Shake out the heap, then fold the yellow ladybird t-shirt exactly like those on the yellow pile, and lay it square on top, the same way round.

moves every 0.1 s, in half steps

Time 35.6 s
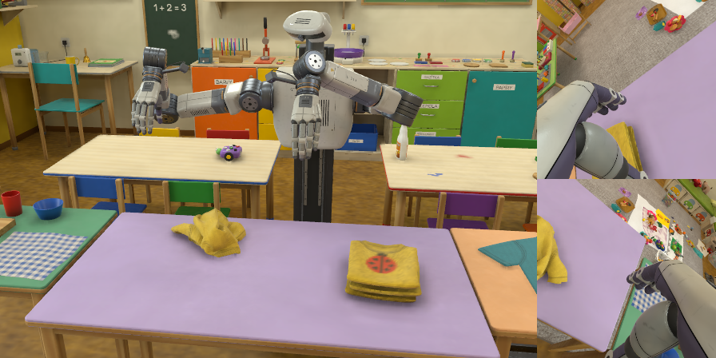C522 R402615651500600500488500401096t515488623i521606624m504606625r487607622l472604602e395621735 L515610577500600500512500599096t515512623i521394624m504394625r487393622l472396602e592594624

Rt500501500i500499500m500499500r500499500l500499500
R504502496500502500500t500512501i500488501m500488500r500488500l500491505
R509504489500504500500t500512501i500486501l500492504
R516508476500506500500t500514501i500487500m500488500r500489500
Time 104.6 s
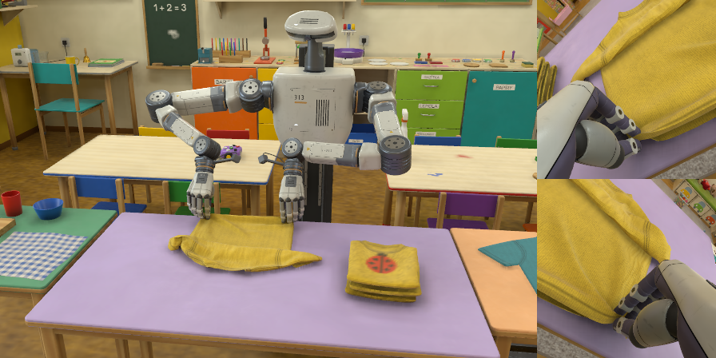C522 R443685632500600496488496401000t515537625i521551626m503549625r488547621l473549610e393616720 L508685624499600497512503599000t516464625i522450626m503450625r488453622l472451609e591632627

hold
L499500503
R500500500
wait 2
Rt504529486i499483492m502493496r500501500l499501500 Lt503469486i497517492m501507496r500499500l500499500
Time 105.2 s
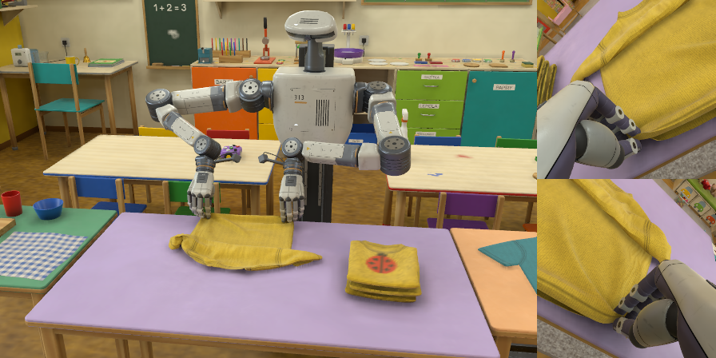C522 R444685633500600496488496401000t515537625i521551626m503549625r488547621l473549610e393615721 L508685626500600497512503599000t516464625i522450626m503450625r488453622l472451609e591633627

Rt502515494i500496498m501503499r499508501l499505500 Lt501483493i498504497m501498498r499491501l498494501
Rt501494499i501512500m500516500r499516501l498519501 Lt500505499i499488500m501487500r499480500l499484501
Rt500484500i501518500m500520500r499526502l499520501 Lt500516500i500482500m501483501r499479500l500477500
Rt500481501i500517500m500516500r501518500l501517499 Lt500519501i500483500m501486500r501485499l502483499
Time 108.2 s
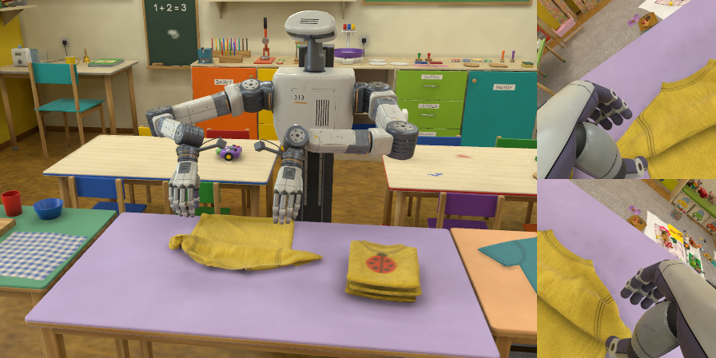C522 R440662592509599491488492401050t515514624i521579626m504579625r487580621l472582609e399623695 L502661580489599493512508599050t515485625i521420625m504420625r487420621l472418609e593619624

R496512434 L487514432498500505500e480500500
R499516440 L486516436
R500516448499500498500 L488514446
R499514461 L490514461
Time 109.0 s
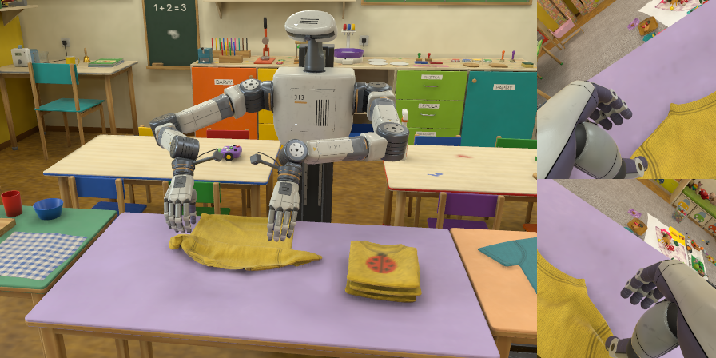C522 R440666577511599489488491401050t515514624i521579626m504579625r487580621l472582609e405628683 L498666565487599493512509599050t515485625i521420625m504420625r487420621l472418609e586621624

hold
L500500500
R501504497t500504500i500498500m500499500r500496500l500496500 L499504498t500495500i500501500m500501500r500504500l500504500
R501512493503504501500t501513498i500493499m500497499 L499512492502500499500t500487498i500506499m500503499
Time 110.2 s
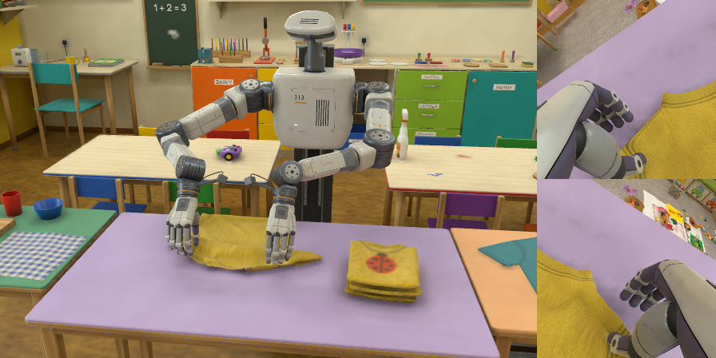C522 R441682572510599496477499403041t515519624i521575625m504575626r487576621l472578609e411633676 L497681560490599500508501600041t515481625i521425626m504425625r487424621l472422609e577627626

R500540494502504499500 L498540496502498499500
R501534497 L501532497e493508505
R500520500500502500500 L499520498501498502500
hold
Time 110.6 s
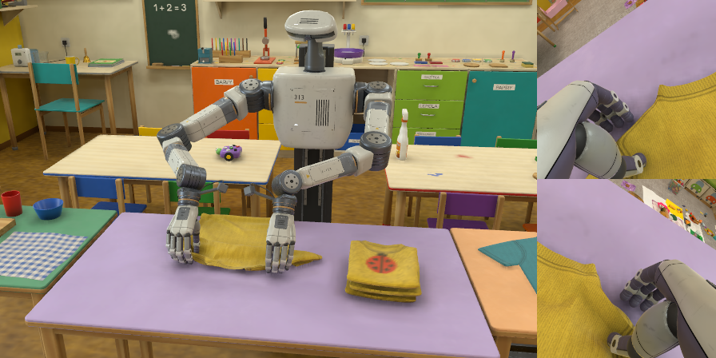C522 R441687571511599496475499403041t514519624i521575625m504575625r487576621l472578609e413635675 L497687560489599501507500600041t515481625i521425626m504425625r487424621l472422609e575629627

hold
Rt501499500
hold
Rt501504500i500496500m500495500r500496500l500495500 Lt500495499i500507499m500504500r500504500l500504500
Rr500495500 Lt500494500
Rt500504500i500496500m500495500r500495500l501495500 Li500506500m500504501r500505500l500505500
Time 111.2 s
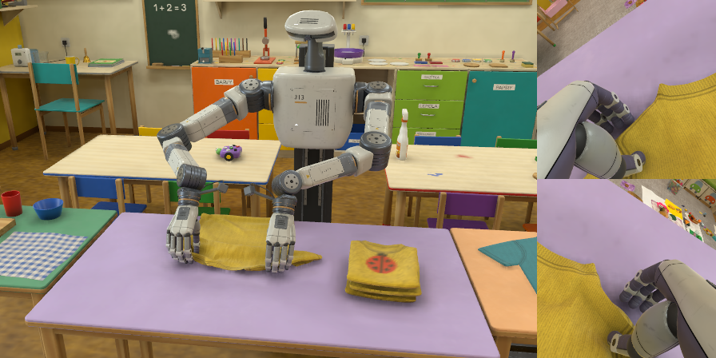C522 R441687571510599496475499403036t515521624i521572625m504572625r487573621l472574609e413635675 L497687560489599501507500600034t515478624i521430625m504428625r487427621l472425609e575629627

Rt500504500i500496500m500495500r500495500l501495500 Lt500496500i500504500m500504500r500504500l500505500
Rt500504500i500496500m500495500r500496500l500495500 Lt500496500i500505500m500505500r500504500l500505500
Rt500504500i500496500m500495500r500496500l500495500 Lt500495500i500505500m500505500r500504500l500505500
Rt500504500i500496500m500495500r500496500l500495500 Li500505500m500505500r500504500l500505500
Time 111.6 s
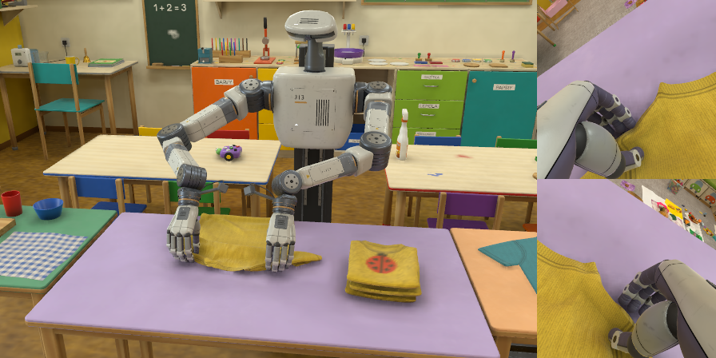C522 R441687571511599496475499403028t515524624i521568625m504566625r487567621l472568609e413635675 L497687560489599501507500600023t515473625i521436625m504433625r487432621l472431609e575629627

Rt500505500i500496500m500495500r500496500l500495500 Lt500495500i500505500m500505500r500504500l500506500
Rt500505500i500496500m500495500r500496500l500495500 Lt500495500i500505500m500505500r500504500l501506500
Rt500505500i500496500m500495500r500496500l500495500 Lt500495500i500505500m500505500r500504500l501506500
Rt500505500i500496500m500495500r500496500l500495500 Lt500495500i500506500m500505500r500504500l500506500
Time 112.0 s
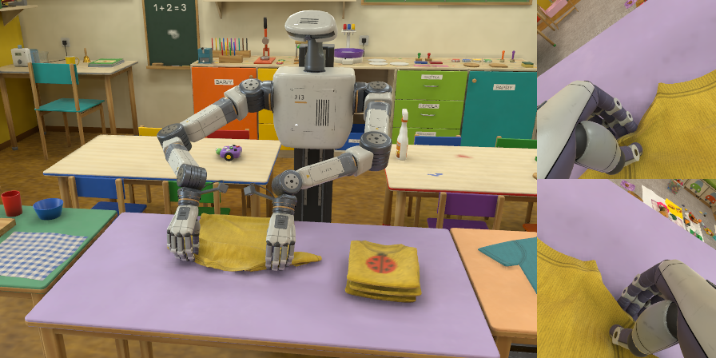C522 R441687571511599496475499403018t515528625i521563625m504559626r487562621l472562609e413635675 L497687560489599501507500600012t515468625i521442626m504439625r487437621l473438609e575629627

Rt500506500i500496500m500495500r500495500l500495500 Lt500495500i500506500m500505500r500504500l500505500
Rt499506500i500496500m500494500r500495500l500495500 Lt500494500i500506500m500505500r500504500l500506500
Rt499506500i500495500m500494500r500495500l500494500 Lt500494500i500506499m500505500r500504500l500506500
Rt499506500i500495500m500494500r500495500l500494500 Lt500493499i500506498m500505499r500504500l500506500
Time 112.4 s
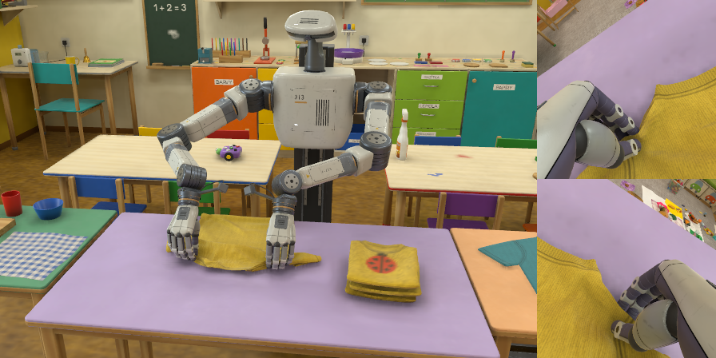C522 R441687571511599496475499403006t515534625i521558625m504552626r487556621l472555609e413635675 L497687560489599501507500600001t515463625i521448626m504445626r487442621l472446610e575629627

Rt500507500i500495500m500494500r500495500l500494500 Lt500492499m500506499r500504500l500505500
Rt500507499i500495500r500495500 Lt500496499m500506500r500505500
Rt500509499i500494500r500495500 Li499502500r500505500
Rt500505499i500493499r500495500 Lt500489497i499505499m500502499r500507500
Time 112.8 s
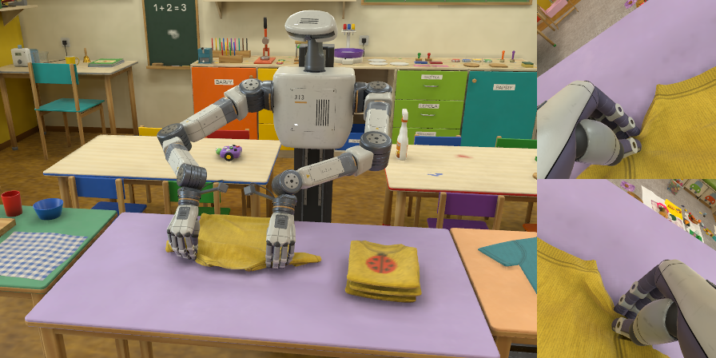C522 R441687571511599496475499403000t515536626i521553626m504549627r487550622l472549609e413635675 L497687560489599501507500600000t515464626i521448626m504450627r487448621l472451610e575629627

Rt500509497i500496498m500497498 Lt501477492i499511496m500504497
Rt501521492i499490496m501494496 Lt503467486i498517493m501507495
Rt503532487i498486494m501491495 Lt504464483i498518492m501509495
Rt504536484i498485493m501490495
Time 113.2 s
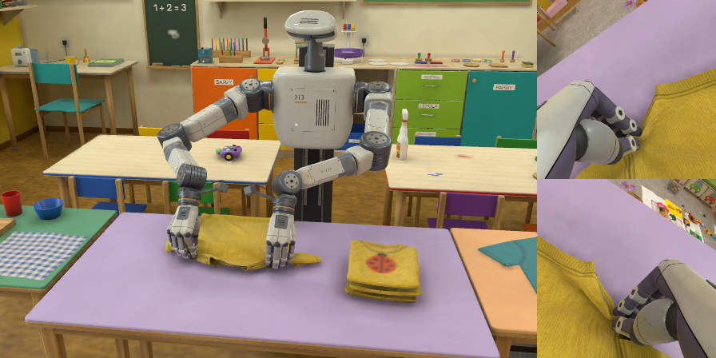C522 R441687571511599496475499403000t515537626i521549625m504548626r487547622l472549609e413635675 L497687560489599501507500600000t515461625i524450625m504449626r487453621l472451610e575629627

Ri499485493
Lt505466484
hold
Ri501484493
hold
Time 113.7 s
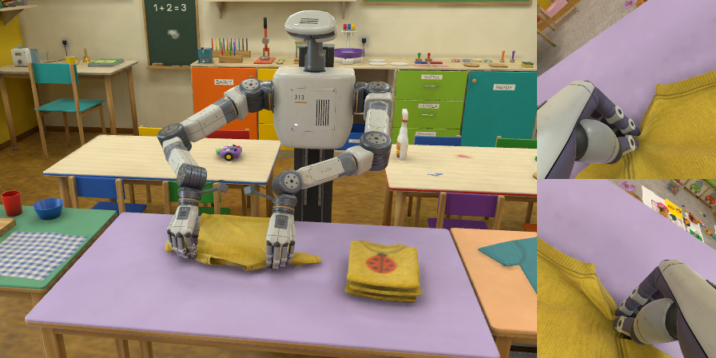C522 R441687571511599496475499403000t514538626i518550625m502547625r487547622l472549609e413635675 L497687560489599501507500600000t514460625i521449626m503449626r487453621l472451610e575629627

hold
hold
Rt505534484
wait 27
R497498499 L500494500497500499500
R497488499498498501500 L500484500
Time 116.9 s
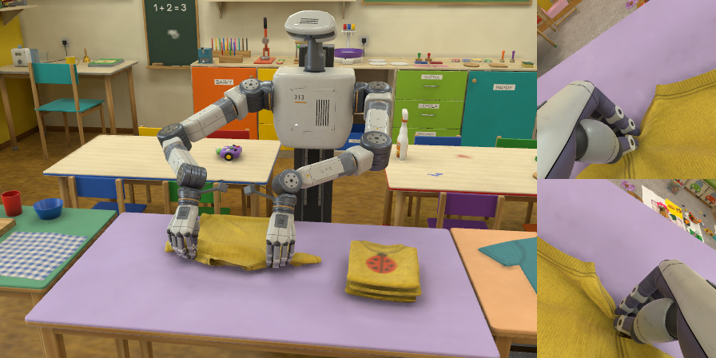C522 R441686571511599496475499403000t514539625i519552626m502547626r487547622l472549609e413635675 L497686560489599500507501600000t514460625i521449626m503449626r487453621l472451610e575629627

R497472499496496502500 L501470502496502500500
R499456498493496503500t504527489i501486494m503493496 L500456504494502500500
R500444500492496501500t502518493i501491496m502496497 L500444506492502501500
R498440501492494501500 L501440508492502501500
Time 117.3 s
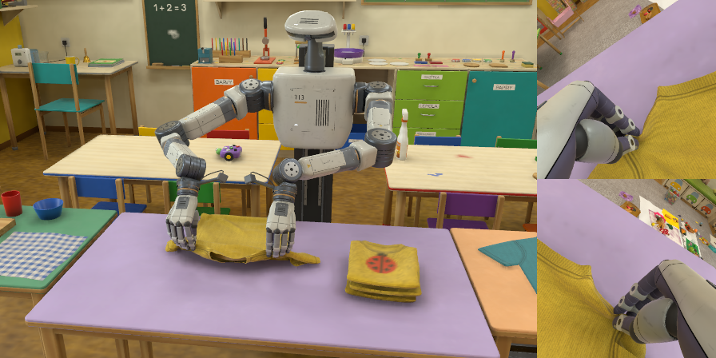C522 R441679571509599493477495403000t516539625i521552626m504548626r487547622l472549609e411633676 L497679561489599496508505600000t514460625i521449626m503449626r487453621l472451610e578626626

R498438501492494501500t501518494 L502440510492502501500e520470490
R498440501490496502500 L502440510491502499500
R499438503490496502500 L500440511491502499500
R500440506490496502500e485474511 L501438513490502502500
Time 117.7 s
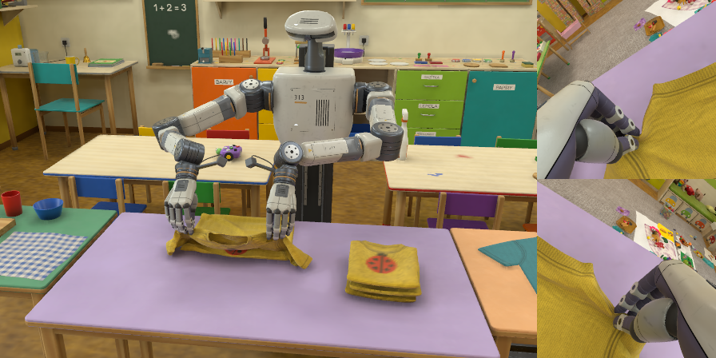C522 R440665571508599486481487403000t515540625i520553626m503549626r487547622l472549609e408629678 L497665563489599489509512599000t514460625i521449626m503449626r487453621l472451610e582621624

R499440509492496501500 L501438513490502502500
R499440509492494501500 L502440514490502502500
R498438512490494502500 L502442516492502501500
R499440513489496500500 L502440516492502501500e518468497
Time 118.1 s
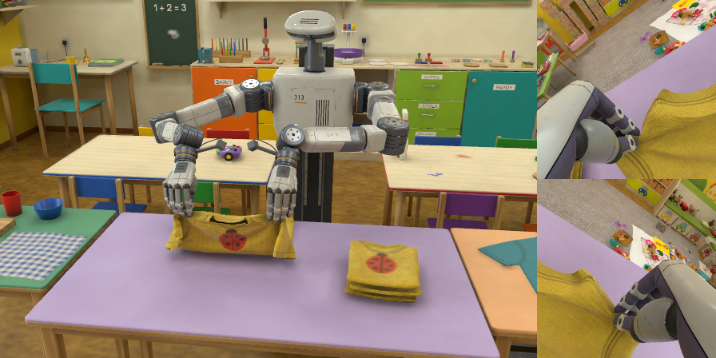C522 R440652573508598479485480403000t515540625i520553626m503549626r487547622l472549609e405625681 L497652566487598483510519598000t514460625i521449626m503449626r487453621l472451610e586616624

R501442517491496499500 L503440518492502501500
R502440516491496499500 L504440520490500502500
R501440519489496500500 L502442521490500502500
R501444519491496499500 L502442521490502502500
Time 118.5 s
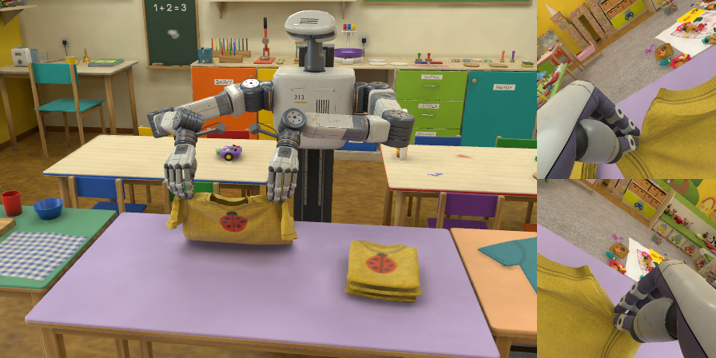C522 R441640576508596473487474404000t515540625i520553626m503549626r487547622l472549609e403621685 L498640569485596476510526596000t514460625i521449626m503449626r487453621l472451610e589610623

R500448520491498499500 L502448521492502501500
R501454519492498501500 L503452518492502501500e513476499
R502464514494498500500 L504466514e509476501
R502474510 L502476510496502502500e509484501
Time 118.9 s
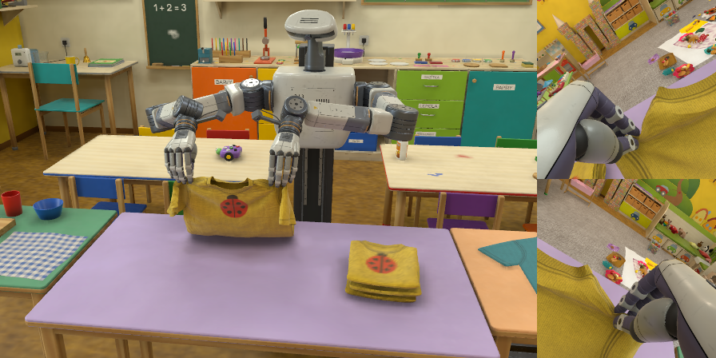C522 R441631580509594468489469406000t515540625i520553626m503549626r487547622l472549609e401618688 L499631573484595472511530595000t514460625i521449626m503449626r487453621l472451610e591606623

L500490506498500501500e504496500
R498498501500500500500
hold
hold
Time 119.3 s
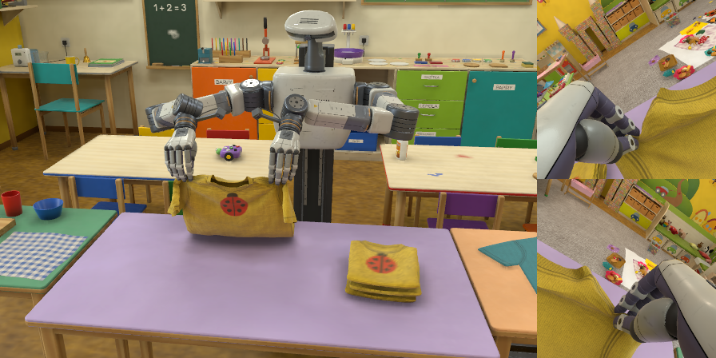C522 R441631580509594468489469406000t515540625i520553626m503549626r487547622l472549609e400618688 L498631573484594471511531594000t514460625i521449626m503449626r487453621l472451610e591605623

L500500500
hold
hold
hold
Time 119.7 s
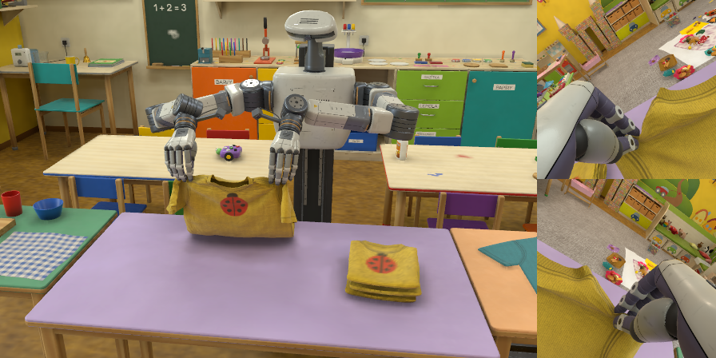C522 R441631580509594468489469406000t515540625i520553626m503549626r487547622l472549609e400618688 L498631573484594471511531594000t514460625i521449626m503449626r487453621l472451610e591605623

hold
hold
hold
hold
hold
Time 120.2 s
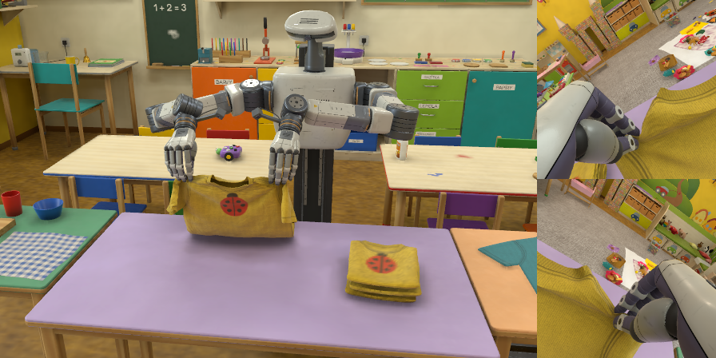C522 R441631580509594468489469406000t515540625i520553626m503549626r487547622l472549609e400618688 L498631573484594471511531594000t514460625i521449626m503449626r487453621l472451610e591605623

hold
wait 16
L499500498
R500504494498500501500 L500504494
R499510487 L497510488
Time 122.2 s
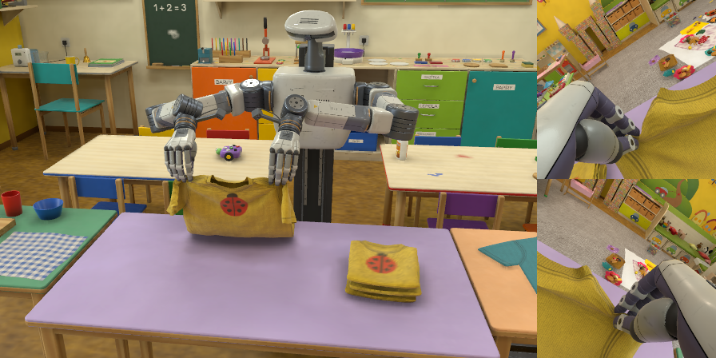C522 R441631579509594467489468406000t515540625i520553626m503549626r487547622l472549609e401618688 L498631572484594471511531594000t514460625i521449626m503449626r487453621l472451610e591605623

R499518477498502501500 L497518477497500499500
R498524468 L496524469497498499500
R497530462497502503500 L497530462497498497500
R495532461497502503500 L495532461497498497500
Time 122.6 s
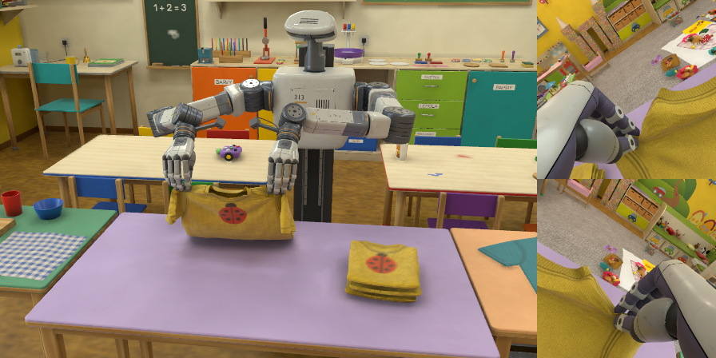C522 R440636573507594466488467406000t515540625i520553626m503549626r487547622l472549609e403621685 L498636566486594469511532594000t514460625i521449626m503449626r487453621l472451610e589608623

R495534461497504503500 L496534460495496498500
R495536461 L495534461
R495536463497504503500 L495536463497496499500
R495536463 L497536462499496498500e477510501
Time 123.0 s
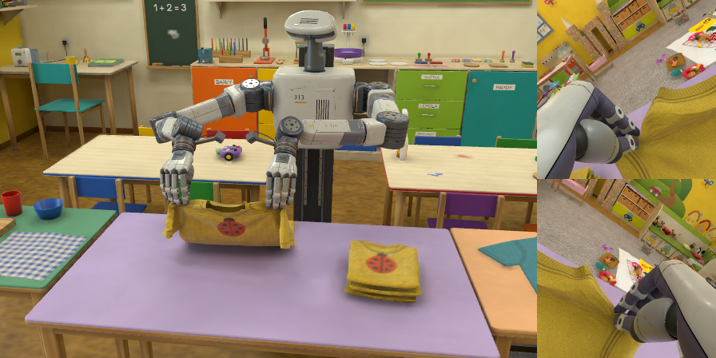C522 R439643566505593465487466407000t515540625i520553626m503549626r487547622l472549609e406624680 L497642559487594467509534594000t514460625i521449626m503449626r487453621l472451610e585611623

R495536463499504503500 L496538465499496498500
R496538465499504503500 L496536465499496498500
R497540467500504504500e518508475 L497540467498496496500
R495540467502506504500 L497540467498496496500
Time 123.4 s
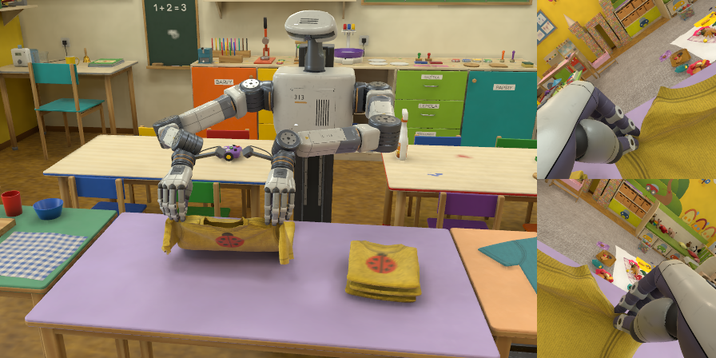C522 R438652558501594465485465408000t515540625i520553626m503549626r487547622l472549609e410627675 L496651551491594467507534594000t514460625i521449626m503449626r487453621l472451610e580614624

R495538467502506504500 L498542468498496496500
R496540469 L498540468499494498500
R497540471500504504500 L497540471499494498500
R495538474500506504500 L497536473498496496500
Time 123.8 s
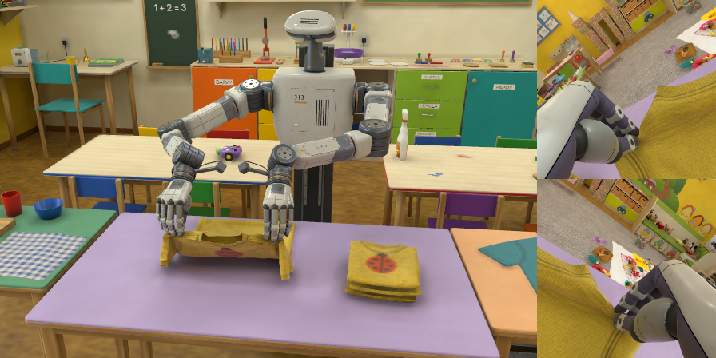C522 R437659552499594465483466408000t515540625i520553626m503549626r487547622l472549609e414630670 L496659545493594466504534594000t514460625i521449626m503449626r487453621l472451610e574618625

R496530480 L498526479498498496500
R497520488 L499518487499498498500
R500508496 L500510496
hold
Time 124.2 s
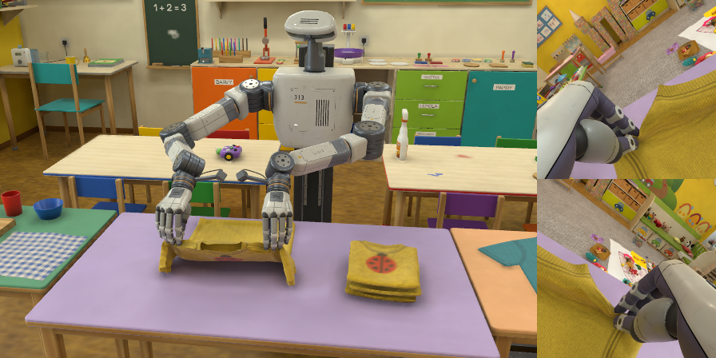C522 R436663549497594465481465408000t515540625i520553626m503549626r487547622l472549609e417632668 L495663542495594466503534594000t514460625i521449626m503449626r487453621l472451610e570620626

L500500500
hold
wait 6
R499504498499498498500 L499504498501502502500
R500508496500496496500 L498508496502504506500
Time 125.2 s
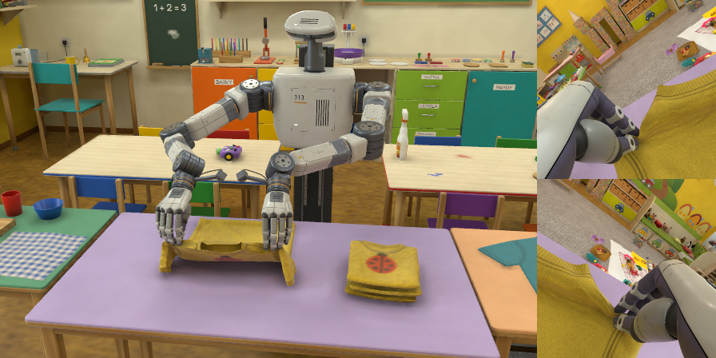C522 R436664549498594465482465408000t515540625i520553626m503549626r487547622l472549609e417632668 L495663542494594466504534594000t514460625i521449626m503449626r487453621l472451610e570620626

R502516495501492491500 L496516495503508507500
R506520493500488489500 L493520494502510510500e513508501
R506522493500490489500 L491522495503510512500e511508500
R508522492502492488500 L491522495503510512500
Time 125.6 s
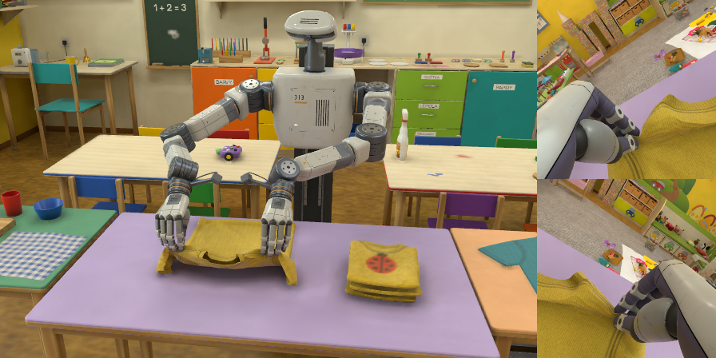C522 R438667548506594465485466407000t515540625i520553626m503549626r487547622l472549609e417633668 L494667541486594468507533594000t514460625i521449626m503449626r487453621l472451610e571622626

R510524494502492488500 L491524495504508509500
R510524494501492491500 L490522496504506509500
R512522493501494491500 L486522497504506509500
R514522492501496491500 L486524497504506509500
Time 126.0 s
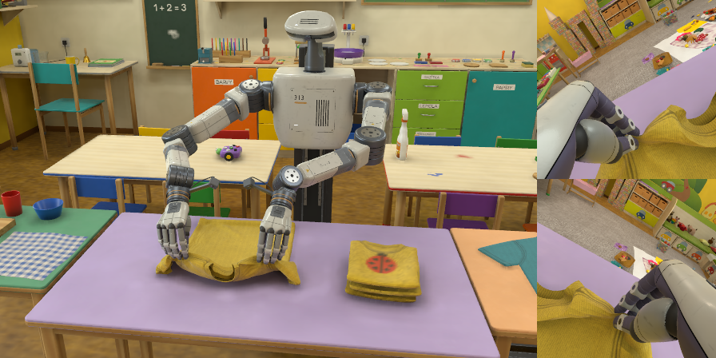C522 R440672546515593467488469406000t515540625i520553626m503549626r487547622l472549609e419634667 L491672540478593472510531595000t514460625i521449626m503449626r487453621l472451610e571625627

R514522492501496491500 L485524495503506507500
R515522494501496493500 L483522496503504507500
R513518495 L486518497
R507514497501498497500 L491514499502500504500
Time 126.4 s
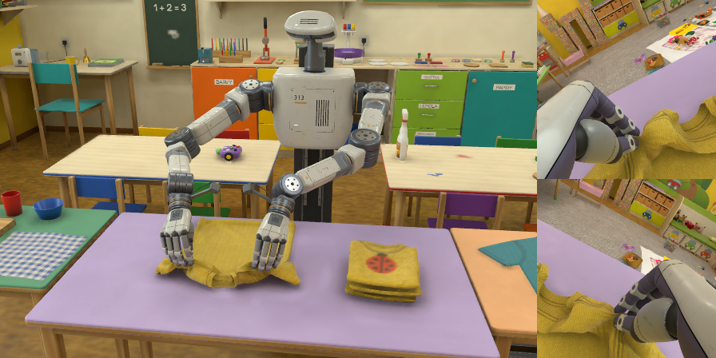C522 R443676545520593468488470405000t515540625i520553626m503549626r487547622l472549609e421636665 L488676540473593475511529595000t514460625i521449626m503449626r487453621l472451610e567627629

R504508498
L498502501
hold
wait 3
R498508501498500501500 L502508499497500497500
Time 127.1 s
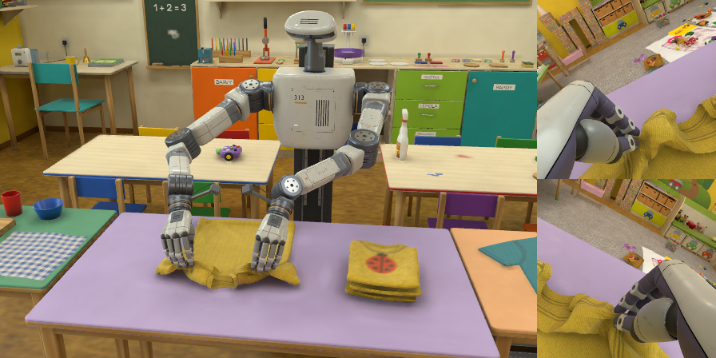C522 R444677545520593468489470405000t515540625i520553626m503549626r487547622l472549609e422636665 L487677540472593475511529595000t514460625i521449626m503449626r487453621l472451610e566628629

R497516499497502503500 L503516497494500496500
R492524497495504509500 L507524495493498494500
R490526496493504509500 L510526494492498492500
R485522495495502509500 L512524493492496492500
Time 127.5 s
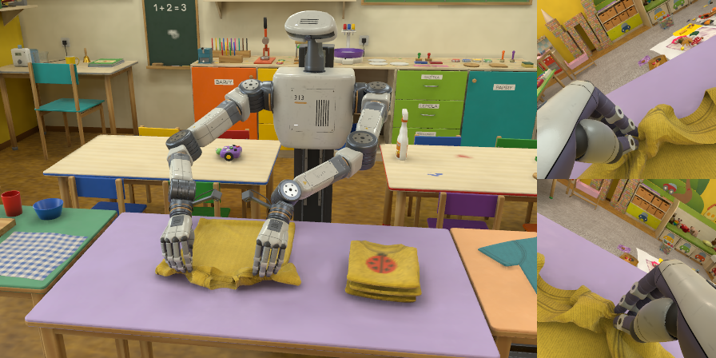C522 R442681544516592465489466407000t515540625i520553626m503549626r487547622l472549609e423639665 L489681539476593470511533594000t514460625i521449626m503449626r487453621l472451610e565630630

R482516494496502510500 L513516490492496492500
R479510491496504510500 L517510489494496492500
R476510490495504509500 L522510484494498492500
R476506490497502508500 L522506484495498493500
